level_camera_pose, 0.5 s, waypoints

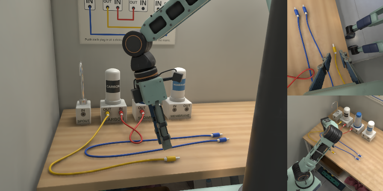R 63 311 639, 28 96 -4, 21 -10 -97, 35. Camera 382, 1 27 96, 100 -2 0
R516578410528596496521490403035

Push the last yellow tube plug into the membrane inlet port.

R519589410527596495522489403027
